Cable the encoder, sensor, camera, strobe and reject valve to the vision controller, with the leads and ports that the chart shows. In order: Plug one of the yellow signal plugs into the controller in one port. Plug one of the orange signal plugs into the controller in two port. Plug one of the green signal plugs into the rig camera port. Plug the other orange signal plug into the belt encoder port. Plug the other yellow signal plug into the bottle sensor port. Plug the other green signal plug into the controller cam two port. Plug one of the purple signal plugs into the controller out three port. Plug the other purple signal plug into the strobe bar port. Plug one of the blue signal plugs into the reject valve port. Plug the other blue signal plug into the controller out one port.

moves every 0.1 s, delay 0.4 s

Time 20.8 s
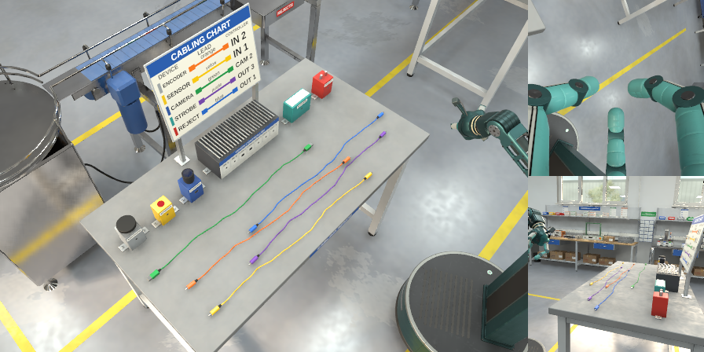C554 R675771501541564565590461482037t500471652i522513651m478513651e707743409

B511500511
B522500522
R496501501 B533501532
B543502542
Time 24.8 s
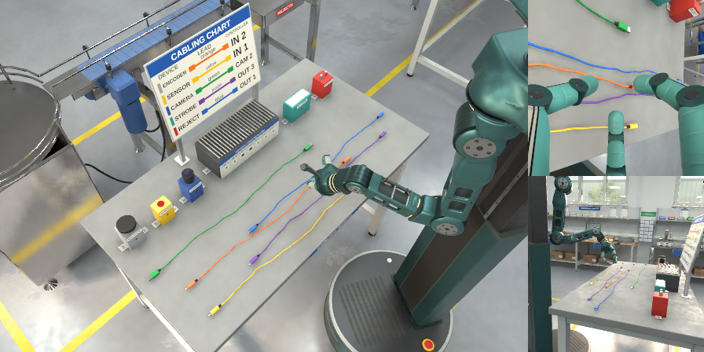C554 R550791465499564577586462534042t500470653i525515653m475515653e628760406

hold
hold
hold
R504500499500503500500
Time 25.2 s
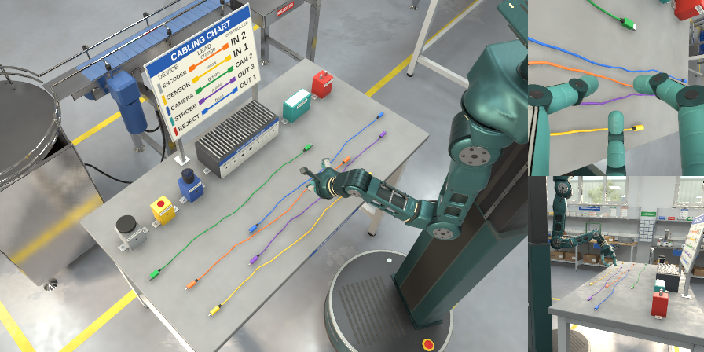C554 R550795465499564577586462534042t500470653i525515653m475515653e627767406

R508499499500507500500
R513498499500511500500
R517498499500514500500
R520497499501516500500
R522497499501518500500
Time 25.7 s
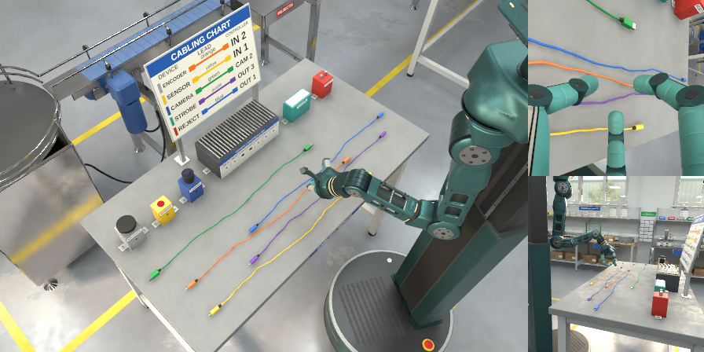C554 R551795465500564577587462532042t500470653i525515653m475515653e627767406

R523497499501518500500
R523497499501518499500
R524497499501518499500
R525496500501518499500
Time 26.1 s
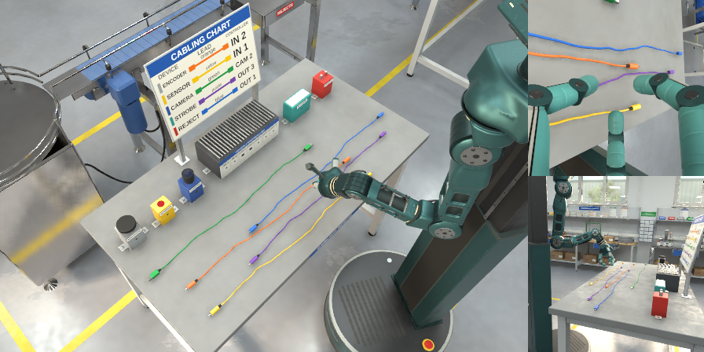C554 R559794464515564575591462514042t500470653i525515653m475515653e628767406

R525497500501518499500
R524497499502517499500
R521497499502514498500
R517498499501512498500
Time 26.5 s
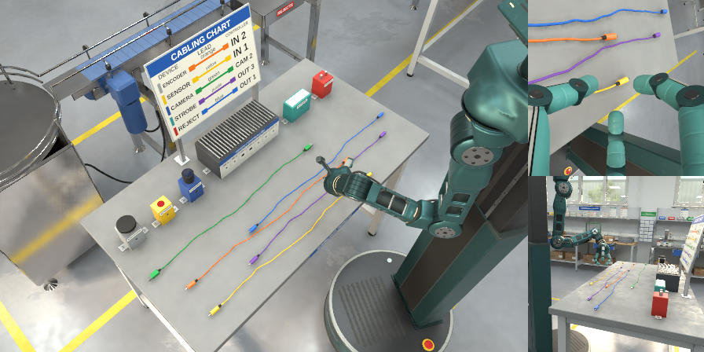C554 R568793464533563570592461492042t500470653i525515653m475515653e627767407

R512498500501509499500
R508499500501506499500
R505499500
hold
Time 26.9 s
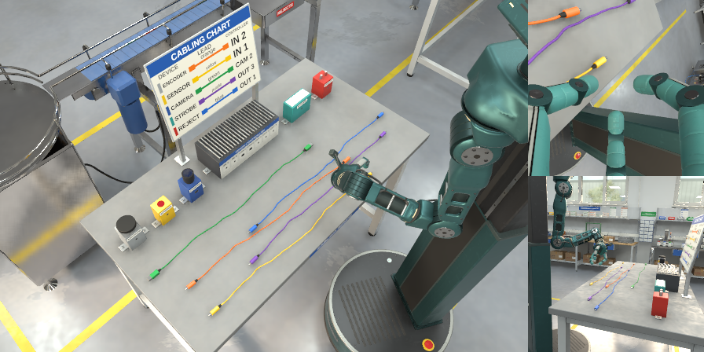C554 R581791463552561560585461465042t500470653i525515653m475515653e627767407

R500500500
hold
R500501501
R500507504
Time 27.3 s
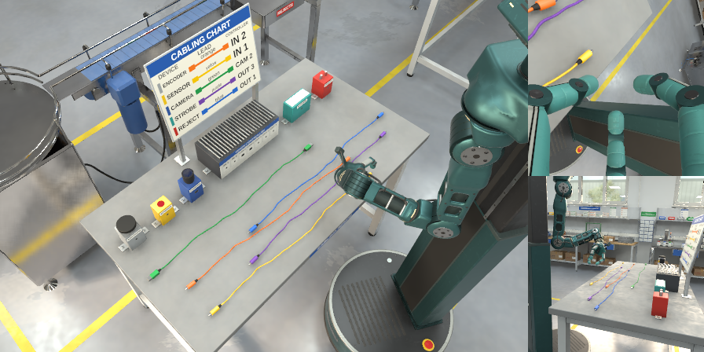C554 R585790463559560555581460457042t500470653i525515653m475515653e627767407

R500515508
R499523513
R499529517
R499529517
R499525515
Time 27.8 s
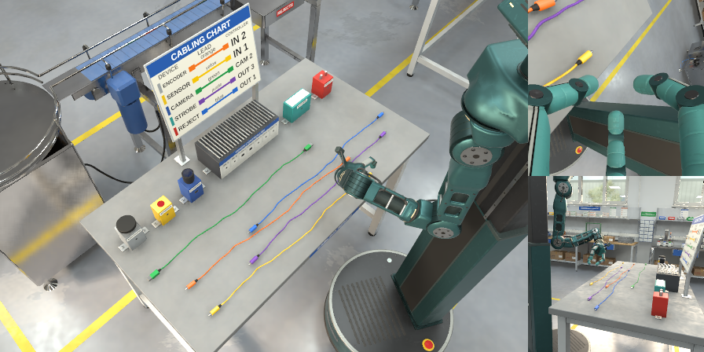C554 R585792464559560555581460457042t500470653i525515653m475515653e627767406

R499519511500499501500
R500513508
R500506504
hold
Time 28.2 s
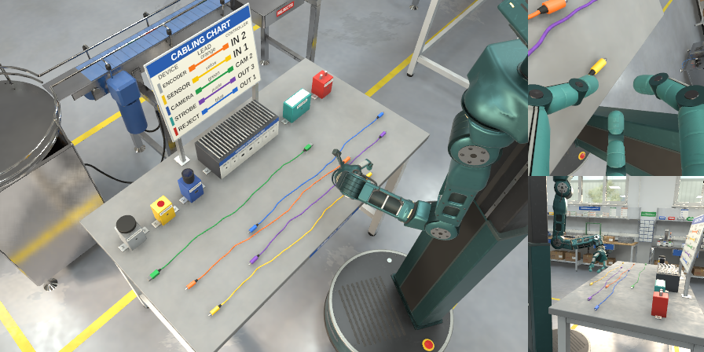C554 R585803470559559554580459457042t500470653i525515653m475515653e626767406

hold
R506508506t500503500i497498500m503498500
R512515512t500505500i495497500m505497500
R513516513t500505500
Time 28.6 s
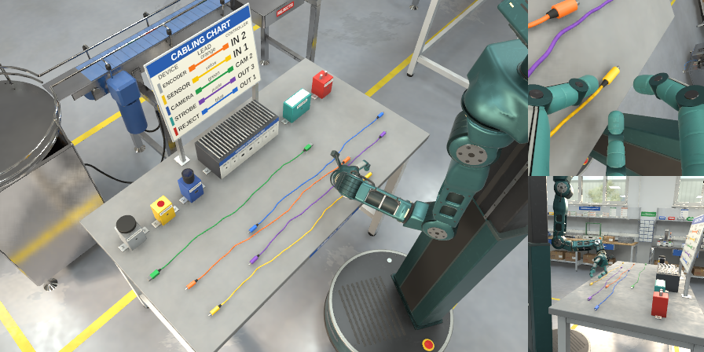C554 R585809474559560555581460457042t500470653i525515653m475515653e624767406

R511514511t500505500i495497500m505497500
R509510508t500505500i495497500m505497500
R506506505t500505500i495497500m505497500
Rt500505500i495497500m505497500
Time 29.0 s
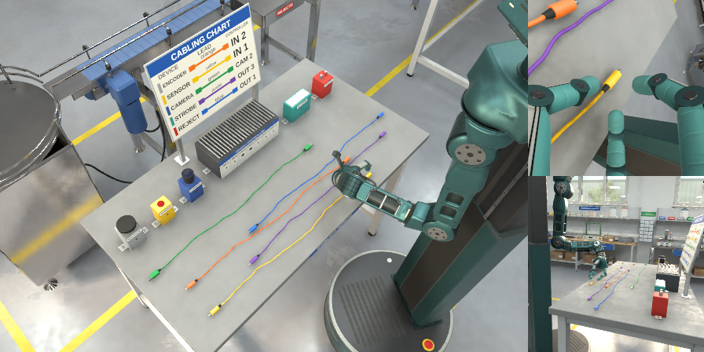C554 R587812477559560555581460457037t500473653i523514653m477514653e625767405

Rt500505500i495497500m505497500
R500500500t500505500i495497500m505497500
R500501500t500505500i495497500m505497500
Rt500505500i495497500m506497500
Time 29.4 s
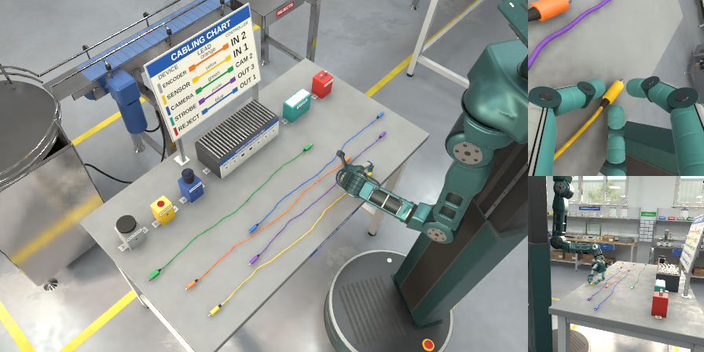C554 R591817480558560555581460457024t500479653i518510653m482510653e625767403

R500501500t500505499i494497499m501499499
R500502500t500500499i494497499
R500503500i495497499
R500504500t500507497i493496496m511494495
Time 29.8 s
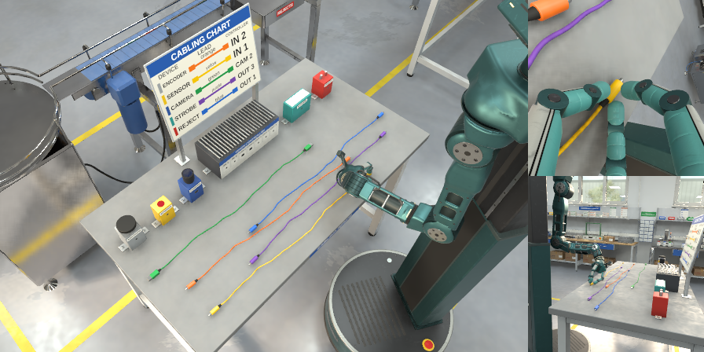C554 R591817480558560555581460457014t500484653i513507653m487507653e625767403

R500504500t500519491i481489485m524486485
R500504500t500528483i471483472m534480472
R500504500499500500500t500530480i471483471m536479468
R500505500i473484473
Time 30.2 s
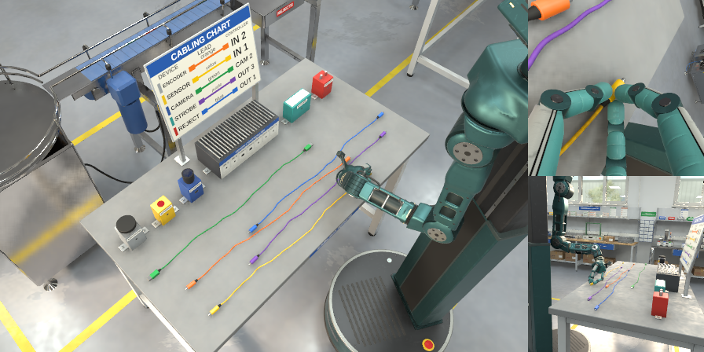C554 R591818480558560555581460457007t500486653i507504652m488507653e625767403

Rt500526482i475486476m534480470
Rt500523486i479488482m530483476
Rt500519489i484490487m526485481
Rt500516491i503502502m523487484
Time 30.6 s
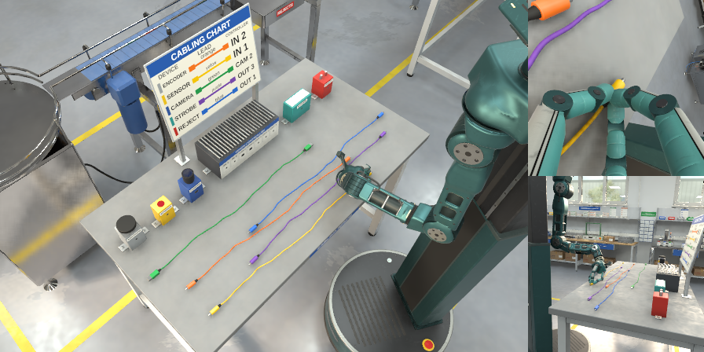C554 R591818481558559555581460457000t500489652i501501648m490506652e625767404

Ri508505504
Rt500517491
hold
hold
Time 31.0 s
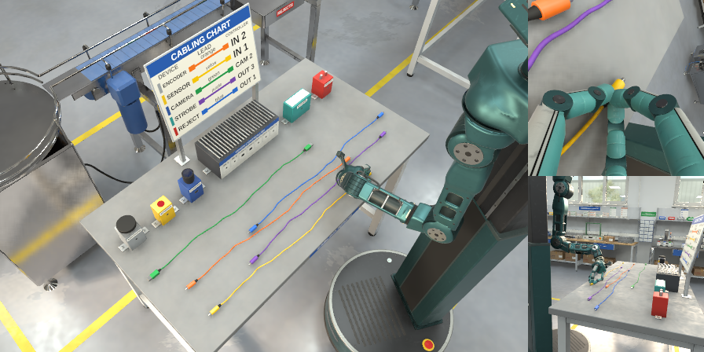C554 R591818481559559555581460457000t500489651i501500648m490506652e625767404

hold
hold
hold
hold
hold
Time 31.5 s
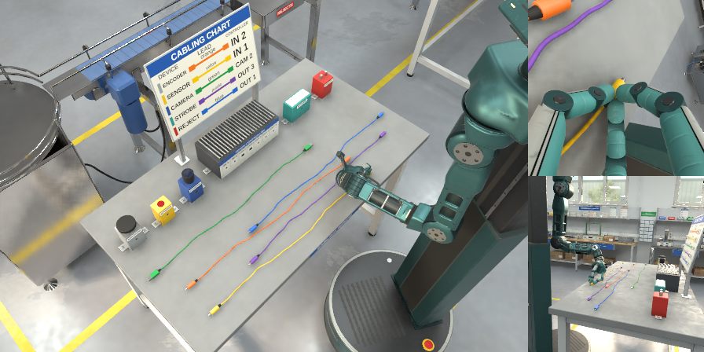C554 R591818480558560555581460457004t500490651i509505652m490506652e625767404

R501503500t500509495m513492492
R501502500t500501500m501499500
R501502500t500499500m499500500
R500502499t500499500i502501500m499501500
R500501498t500498499i503502500m499501499
R498499497t500498499i504502500m498501499
R496495495t500491500i508505500m493504499
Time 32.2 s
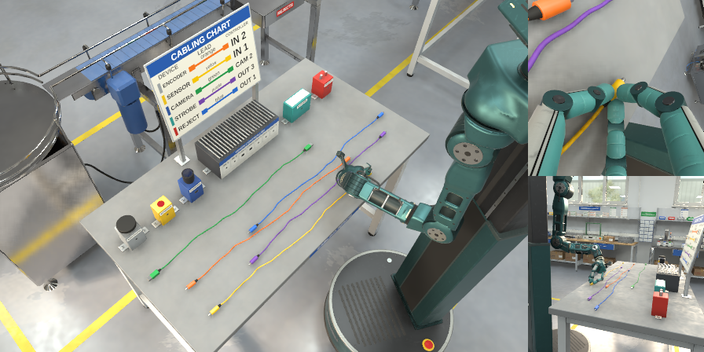C554 R591818481558560555581460457006t500488652i509505652m489506653e625767404

R493490494t500484501i512507501m487508500
R491489492i513507500
R490490491
R491490492i505503500
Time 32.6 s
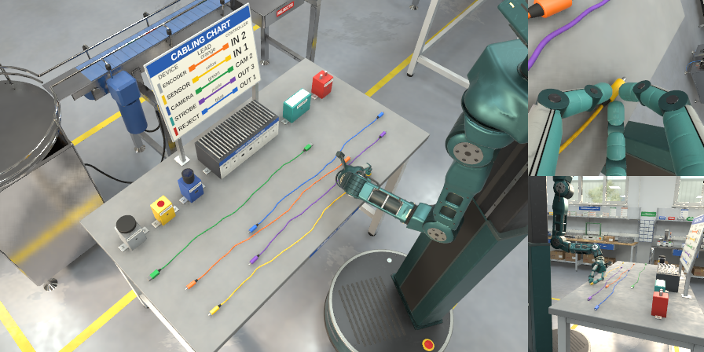C554 R591818480558560555581460457010t500486651i511506652m487507652e625767404

R493491494
R496495496
hold
hold
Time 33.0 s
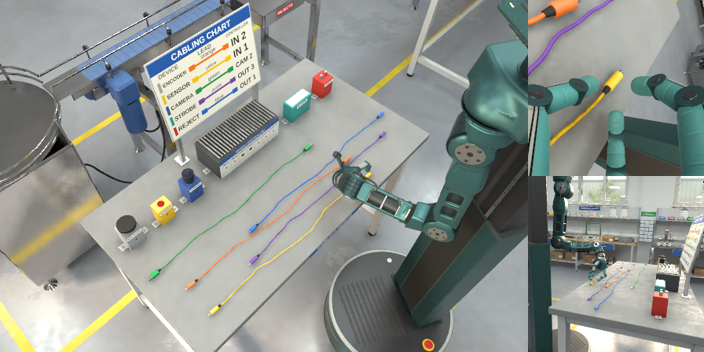C554 R587813476558560555581460458039t500471652i523513652m475514652e625767405

hold
R505506506t500505500i496498500m504498500
R511512511
R513514512t500505500m504498500
R511512510t500505500i496498500m504497500
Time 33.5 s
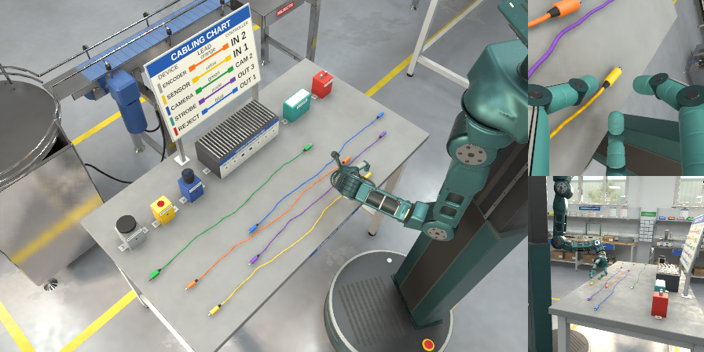C554 R585811475558560555581460457042t500470652i525514652m474515652e625767405

R508509507t500505500i496498500m504497500
R505506504t500505500i496498500m504497500
R502502502t500505500i496498500m504497500
Rt500505500i496498500m504497500
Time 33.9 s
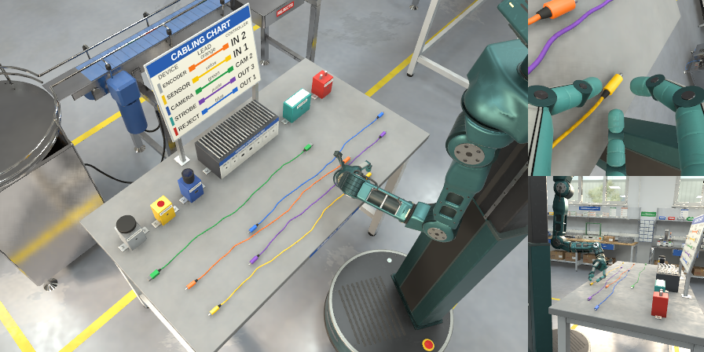C554 R589815478559560554581460457034t500475652i522513652m478513652e625767404

R500500500t500505500i496498500m504497500
Rt500505500i496498500m505497500
R500501500t500505500i496498500m505497500
R500502500t500505500i496498500m505497500
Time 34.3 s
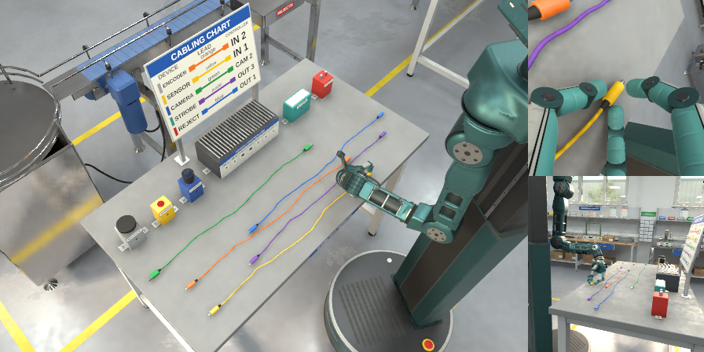C554 R591818481558560555581460457023t500481652i518510652m482510653e625767403

R500502500t500499500i496498500m500500499
R500503500t500499499i496497500m500500499
R500504500t500499499i496497500
R500504500i495497500
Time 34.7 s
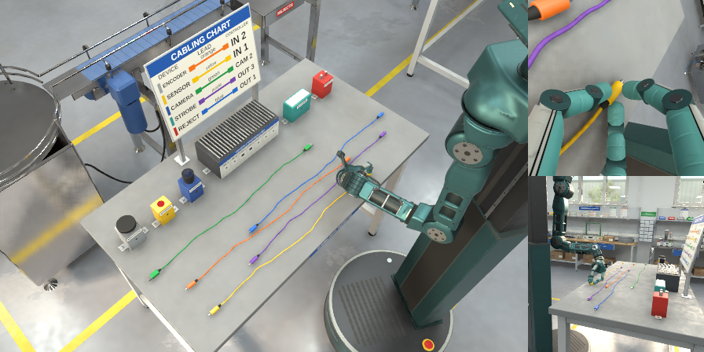C554 R591818481558560555581460457013t500487653i514508652m487508653e625767403

R500504500i495497500
Rt500504498i494497496m506497497
R500505500t500515492i482489486m520489488
Rt500525484i471483473m531482476
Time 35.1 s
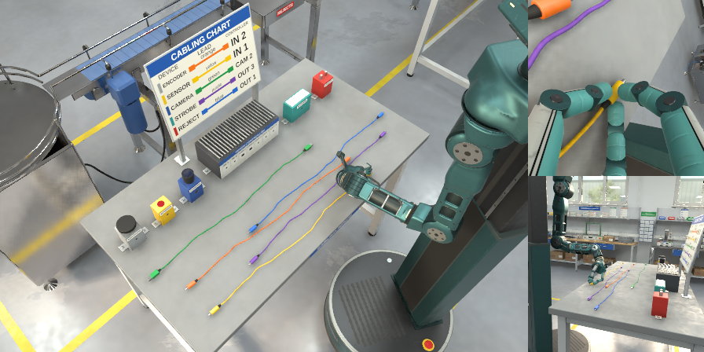C554 R591818481558560555581460457009t500486652i509505653m487508652e625767404

Rt500528482i469482470m534480471
Rt500527482
Ri488493491
Rt500525483i509505504
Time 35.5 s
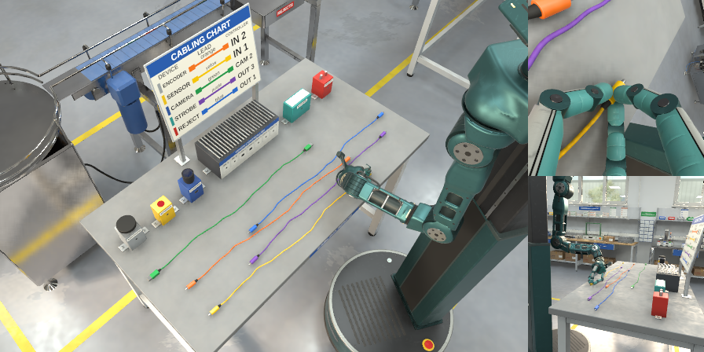C554 R591818481559560555581460457005t500487652i505503651m488507652e625767404

Ri514508506
Ri514508507
Rt500524484i503502502
Ri495497498
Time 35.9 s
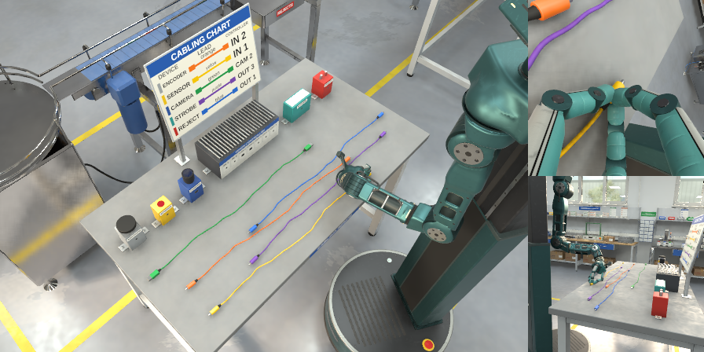C554 R591818481559559555581460457001t500490651i502501649m489506651e625767404

hold
hold
hold
hold
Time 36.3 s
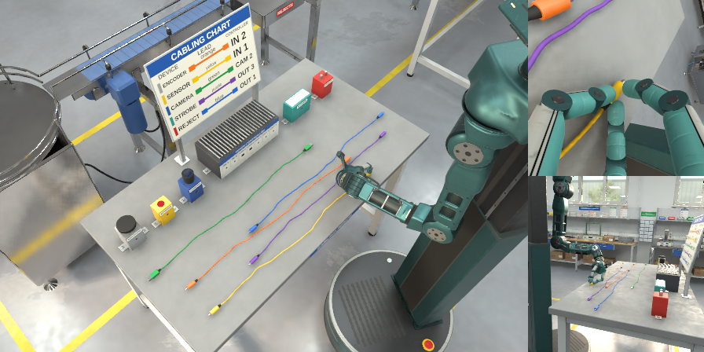C554 R591818481558559555581460457009t500490650i515509655m489506651e625767404

R499500500499498500500
R497494502498494501500
R494485504498489502500
R490479505499485502500
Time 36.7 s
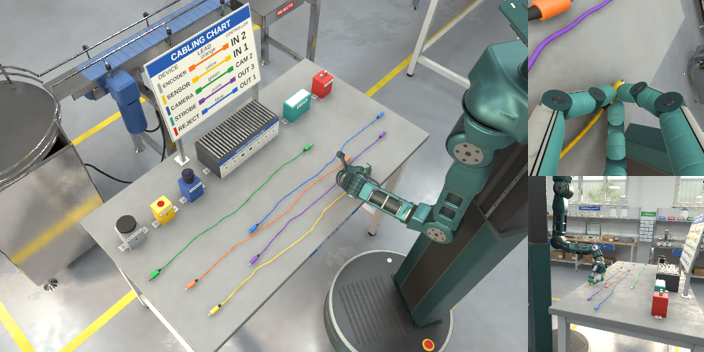C554 R591818481558560555581460457004t500490650i508505652m489506651e625767404

R482479504499483501500
R472483503499482501500
R463488503499481501500
R457491502499481500500
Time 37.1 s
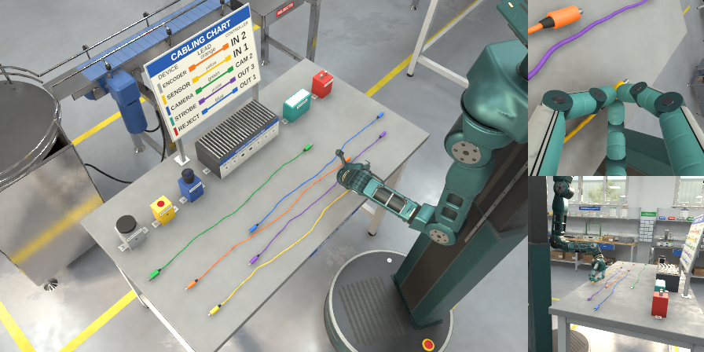C554 R589814482550562560586461468003t500491650i508505652m490506651e627766402

R455492501499482500500
R455493501499482500500
R456493501499481500500
R456493501499481501500
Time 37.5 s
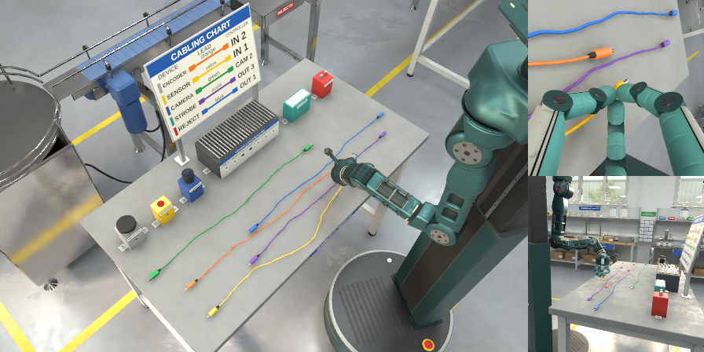C554 R575807484531563571592461494003t500491650i508505652m489506651e627766402

R455493501499481501500
R455493501499482500500
R455493501499482500500
R454494499499481500500
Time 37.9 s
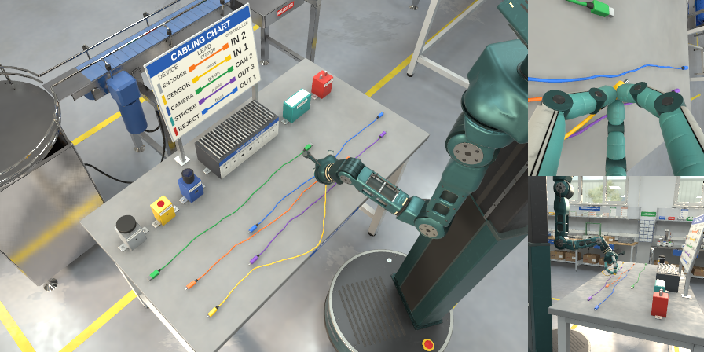C554 R555804484510564576590461520003t500491650i508505652m489506651e620767407

R453496493499481500500
R451497488500482501500
R451500484500483501500
R451501481500484501500
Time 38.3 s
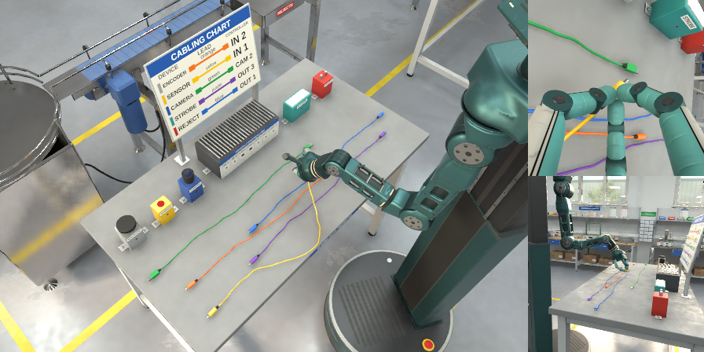C554 R536801485492565576582461542003t500491650i508505652m489506651e611767413

R451502480500484501500
R452502481501484501500
R453504483501484501500
R456508486500485501500
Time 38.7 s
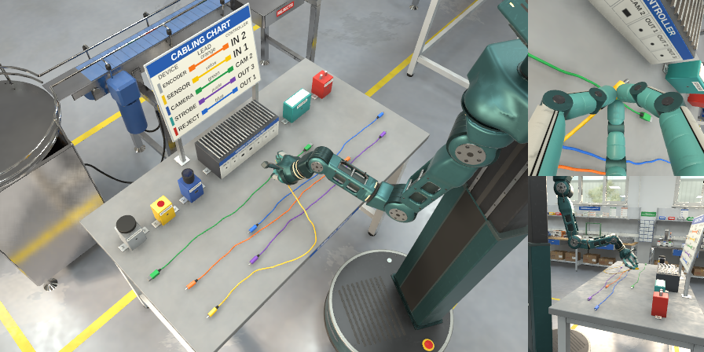C554 R512800479469565570566462564003t500491650i508505652m489506651e600765419

R466514497500487501500
R477518507501489501500
R485514511501493501500
R490507511
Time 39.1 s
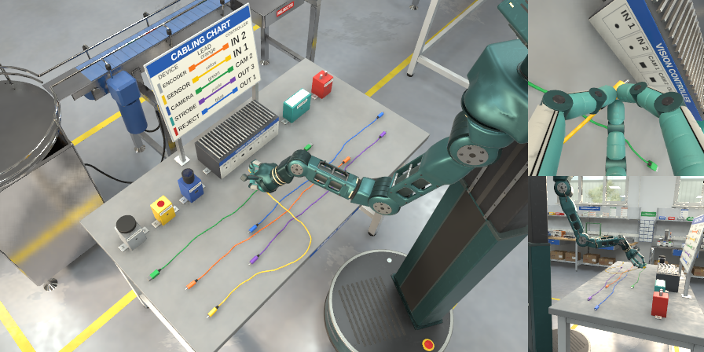C554 R490802471453563562549461578003t500491650i508505652m489506651e588761422

R495502506
R499500502
hold
hold
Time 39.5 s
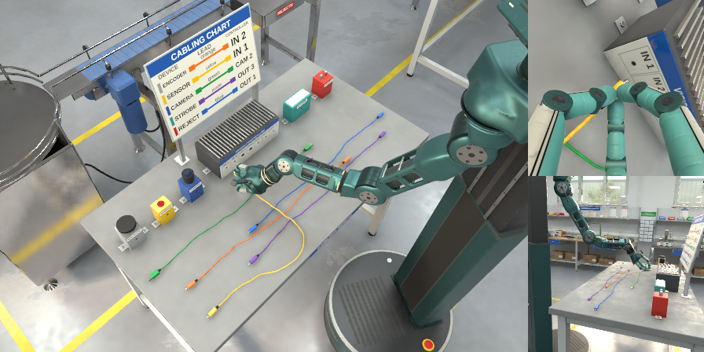C554 R479808474444562556539460583003t500491650i508505652m489506651e578756427

hold
R498500501499499500500
R496500503
R495500504500499499500
R495501503
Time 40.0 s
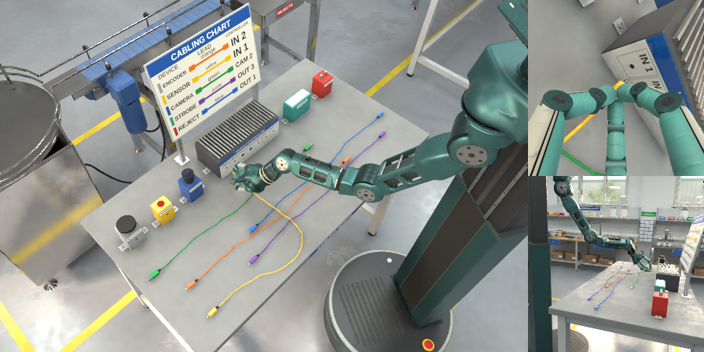C554 R479808475444562556539461583003t500491650i508505652m489506651e576754429

R495501503499499499500
R496500503
R496500503
R495500503
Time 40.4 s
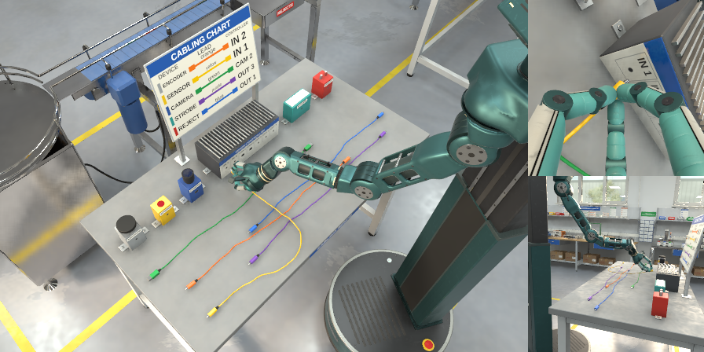C554 R477808476444562554538461584003t500491650i508505652m489506651e574753430

R496500503
R496499504
R496498504
R496499504
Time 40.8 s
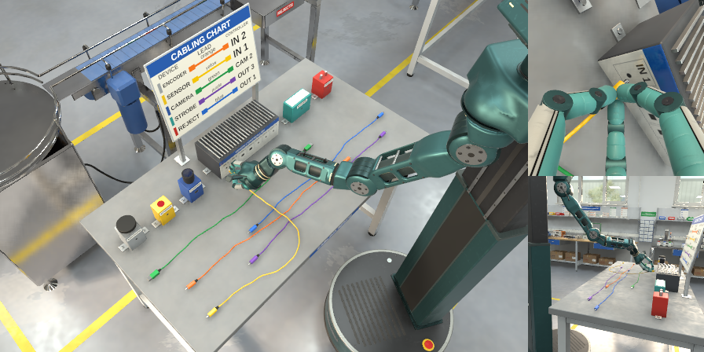C554 R475808477444563553537461585003t500491650i508505652m489506651e572750432

R495498505500500500500i498499499
R494498506i497498499
R492498508i496498498
R491498509i495497498
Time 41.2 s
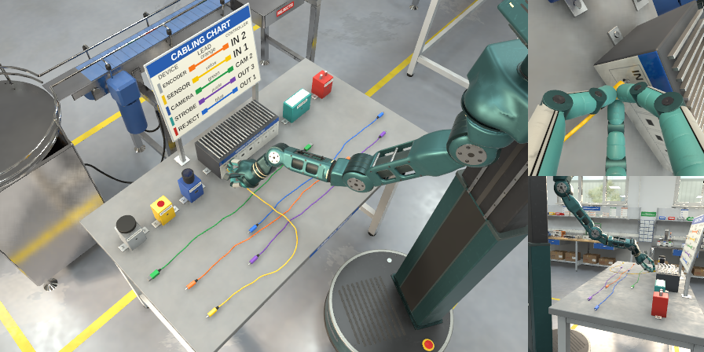C554 R474808478444564553537461585003t500491650i508505652m489506651e569748434

R489497511i493496498
R488497512i493496498
R489497511501500501500
R492499509i502501501
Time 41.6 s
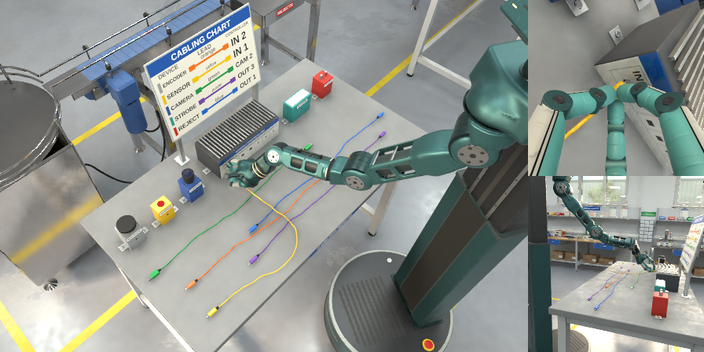C554 R473809479445565553536462585003t500491650i508505652m489506651e568747435

R497502503i501501500
Ri502501500
Ri502501499
hold
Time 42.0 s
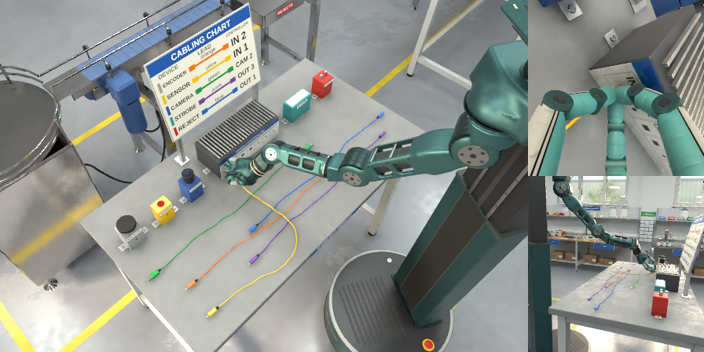C554 R472808480444564553536462585000t500492649i505503651m491505651e565744436

hold
R499500501
R499500501i501501501
Ri500500502
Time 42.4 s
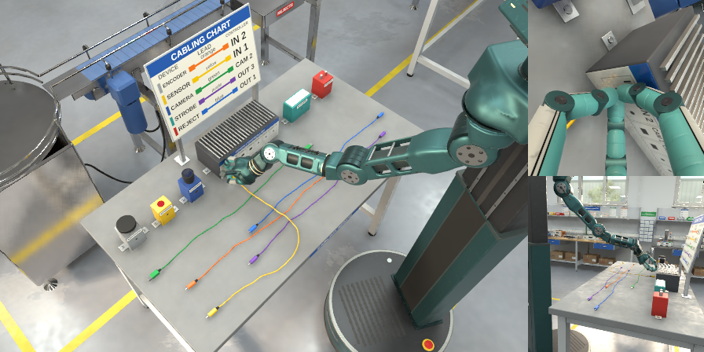C554 R471808481444564553536461585000t500494648i508504652m495503648e565744437

Ri499499502
Ri498499502
R501501500t500491503i507504500m501499499
R506503496501500501500t500482504i514508499m484509505
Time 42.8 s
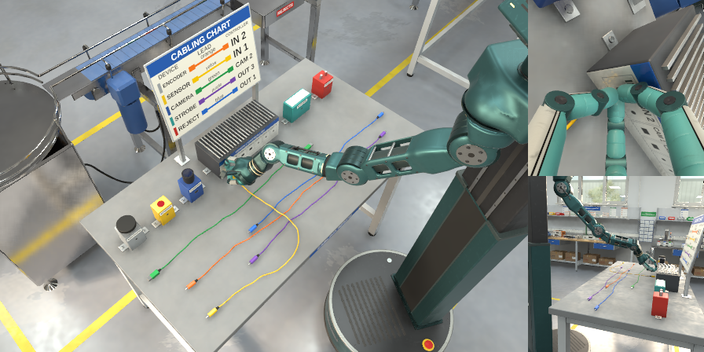C554 R471808481444564553536461585000t500494648i508505652m495503648e565744436

R512505490502501502500t500477504i517510499m479512505
R518506485503501503500t500481502i514508500m479512504
R520506484503501503500m488507501
R517505487502501503500t500497500i503502500
R510503492502501502500
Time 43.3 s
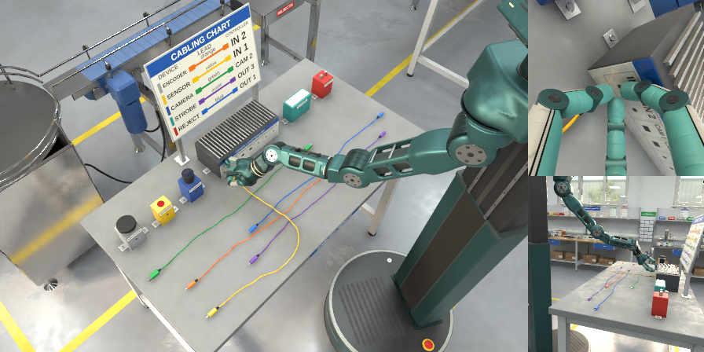C554 R472809480444562554537461584014t500483651i515509652m490506650e567746435

R504502497
Rt500501500m501500500
hold
hold
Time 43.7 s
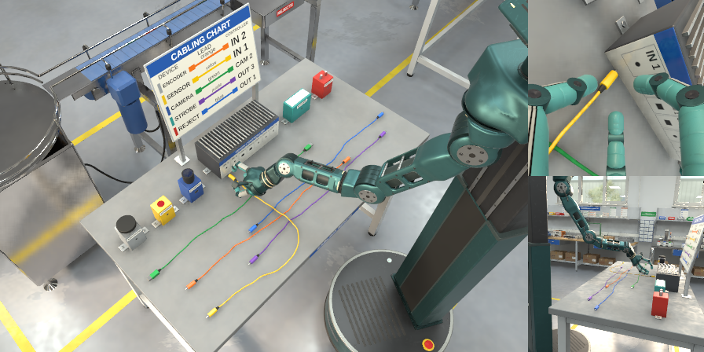C554 R480811474442558557540460582043t500469652i526515653m474515652e578755428

hold
R495506505500499500500t500504500i497498500m503498500
R489513510500498501500t500505500i496498500m504498500
R488514511t500505500i496498500m504498500
